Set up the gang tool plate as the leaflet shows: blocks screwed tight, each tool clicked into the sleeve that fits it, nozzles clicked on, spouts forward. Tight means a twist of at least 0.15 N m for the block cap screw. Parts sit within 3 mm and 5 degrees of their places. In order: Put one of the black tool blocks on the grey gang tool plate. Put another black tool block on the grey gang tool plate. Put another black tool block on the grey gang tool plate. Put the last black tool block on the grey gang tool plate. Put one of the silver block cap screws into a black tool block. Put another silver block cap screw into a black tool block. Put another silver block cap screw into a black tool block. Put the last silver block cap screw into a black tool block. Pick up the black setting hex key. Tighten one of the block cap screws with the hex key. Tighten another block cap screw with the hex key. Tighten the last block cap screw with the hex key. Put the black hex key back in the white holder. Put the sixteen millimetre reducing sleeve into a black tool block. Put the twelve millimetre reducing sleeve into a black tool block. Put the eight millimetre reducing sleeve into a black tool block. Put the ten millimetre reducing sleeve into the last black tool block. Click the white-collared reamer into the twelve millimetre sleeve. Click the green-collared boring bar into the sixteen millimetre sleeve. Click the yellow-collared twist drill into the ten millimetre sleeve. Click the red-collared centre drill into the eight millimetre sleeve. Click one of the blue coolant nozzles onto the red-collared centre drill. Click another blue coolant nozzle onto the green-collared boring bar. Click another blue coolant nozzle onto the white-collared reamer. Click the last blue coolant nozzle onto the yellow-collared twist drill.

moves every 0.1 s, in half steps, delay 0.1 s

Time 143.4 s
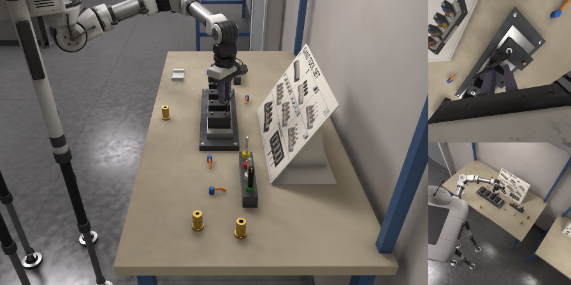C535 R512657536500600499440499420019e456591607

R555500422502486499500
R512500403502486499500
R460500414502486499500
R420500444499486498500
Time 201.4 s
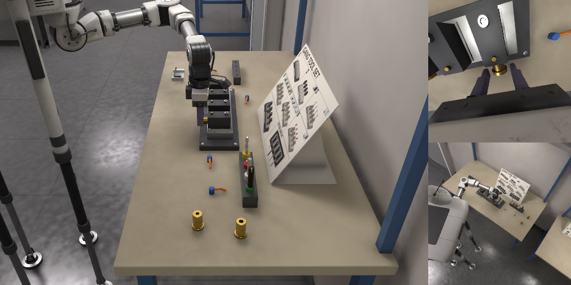C535 R486669526499600500501500400044e457604611

R482508479
R495510470
R509508473
R519506481
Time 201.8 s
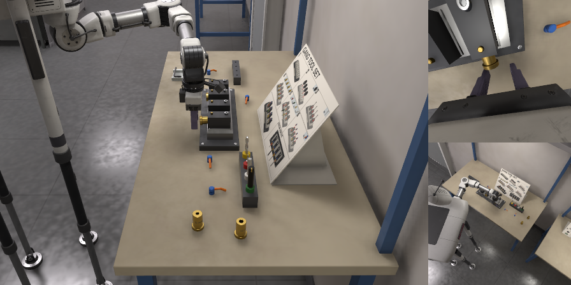C535 R483671522499600500501500400044e459605607

R525504491
R525502498
R520502502
R514500500
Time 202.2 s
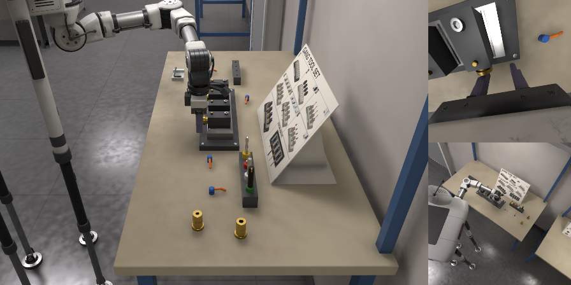C535 R488671520499600500501500400044e460605605

R507500500
hold
hold
R497492499
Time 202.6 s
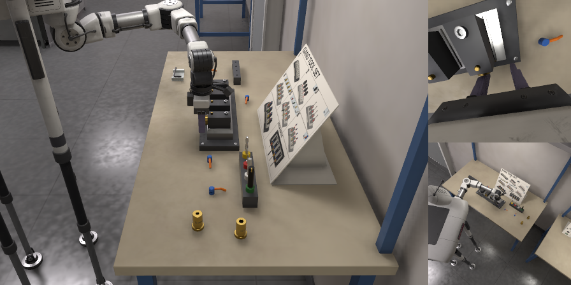C535 R489672520499600500501500400045e460605605

R490480499
R486454500
R490432495500502496510
R494428468498504485500
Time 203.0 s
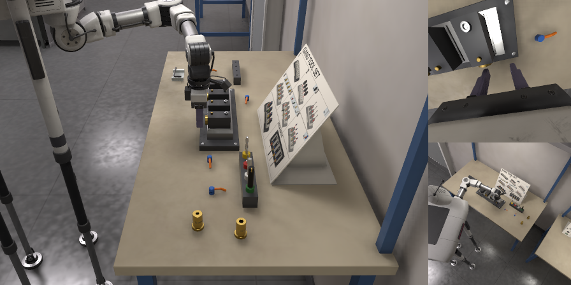C535 R487662519500600500501500400044e459600605

R497438436493506474500
R498456404493508467500
R499474382494508464500
R500488374492508462500
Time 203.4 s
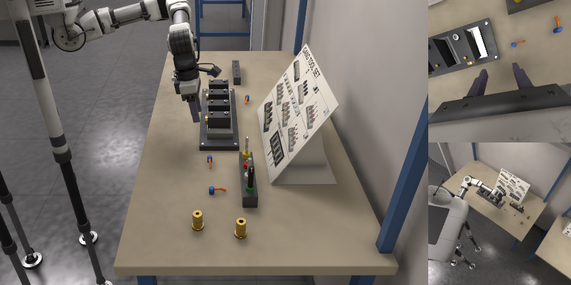C535 R486652500523597495495496400054e461592593

R502494373491510460500e512492400
R500502374493510459500
R500508374493508459500
R502512373493508459500
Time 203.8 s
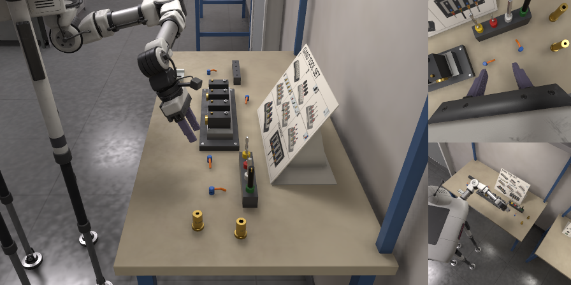C535 R486652472550586488487493401054e462591569

R502518376496508460500
R501524379496506460500
R502528380496506460500
R501536386496506460500
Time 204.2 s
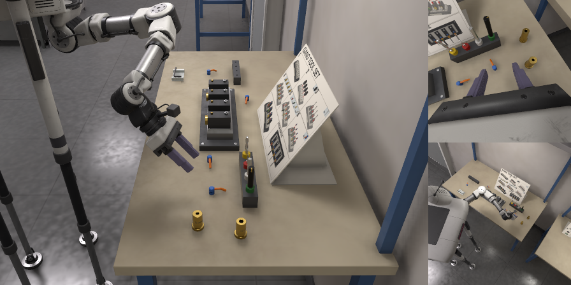C535 R486657445572567482480495402054e458595542

R500544396497506462500
R501548419497504466500
R501546445499504472500
R502538470500502481500
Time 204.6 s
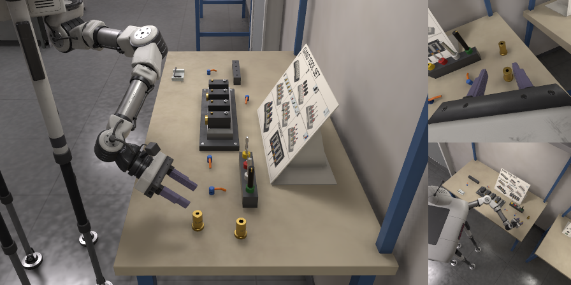C535 R485666427586547479476499403054e449606523

R501528487500502488500
R501516497
hold
hold
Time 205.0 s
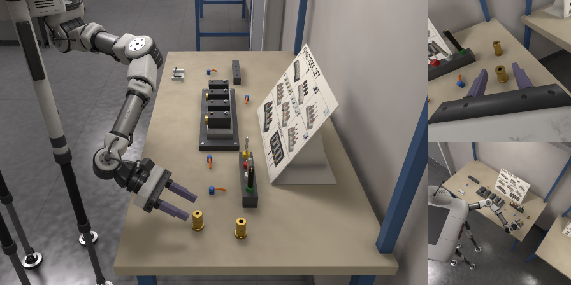C535 R485670425588543478475500403054e447609520

hold
hold
R507516500
R516532499
R519548497e492528488
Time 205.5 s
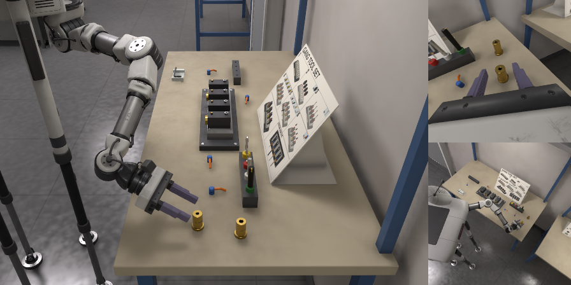C535 R487673425588542478475501403054e447611520

R518552495e491528489
R513544499
R509528499
R504514500
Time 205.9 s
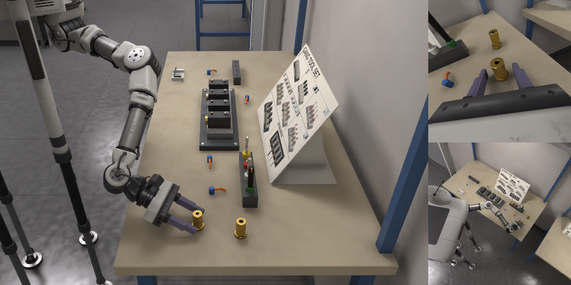C535 R490682425588542478475501403054e445617518

hold
hold
R500500500499500498460
R500500500499500498460
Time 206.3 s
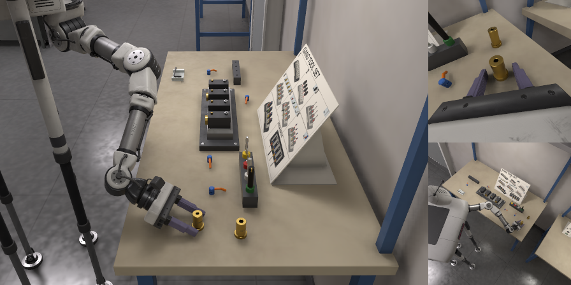C535 R490683425588542478475500403054e445617518

R500500500500500500460
R500498500498500501460
R501500502500498500468
R500500500500500500500
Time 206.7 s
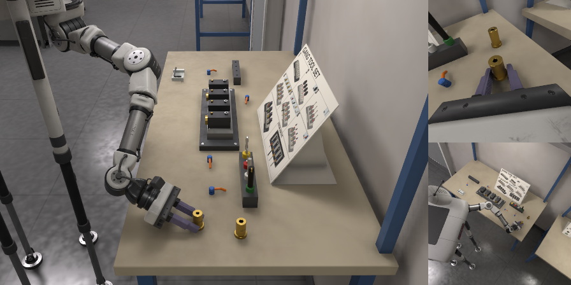C535 R490683425588542478476500403031e445617518

hold
hold
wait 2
R501500497
hold
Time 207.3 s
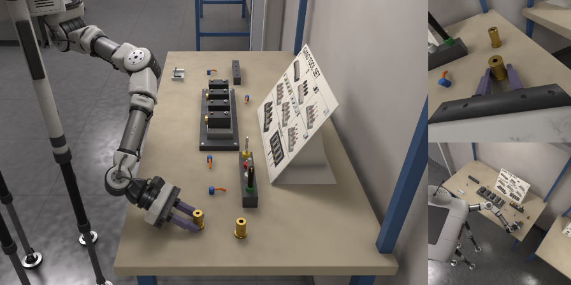C535 R490683424588542478475500403031e445617518

hold
hold
R500484500
R499466506499500503500
R498442523500498512500
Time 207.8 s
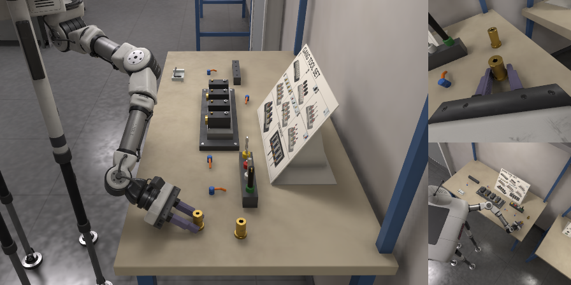C535 R490681424588542477475500403031e446615519

R493428545502498522500
R491428572501498528500e545426578
R488438593502498529500
R487450606503498531500
